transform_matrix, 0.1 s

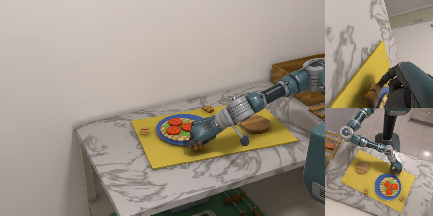R 575 -21 39, 53 -21 -82, 37 93 1, 29, tips 15 17 124, 15 77 125, 7 44 65, -10 41 58, -21 41 52. Base. Camera -252 973 920, 62 -61 -49, -71 -70 -1
matrix: -0.762 0.368 0.534 0.575 0.305 0.930 -0.206 -0.021 -0.572 0.006 -0.820 0.039; gripper: 0.029; thumb: 0.015 0.017 0.124; index: 0.015 0.077 0.125; middle: 0.007 0.044 0.065; ring: -0.010 0.041 0.058; little: -0.021 0.041 0.052
base: 0.000 0.000 0.000

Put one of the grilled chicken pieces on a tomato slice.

matrix: -0.761 0.368 0.534 0.575 0.305 0.930 -0.206 -0.021 -0.572 0.006 -0.820 0.061; gripper: 0.014; thumb: 0.016 0.024 0.124; index: 0.015 0.071 0.124; middle: 0.007 0.044 0.064; ring: -0.010 0.042 0.057
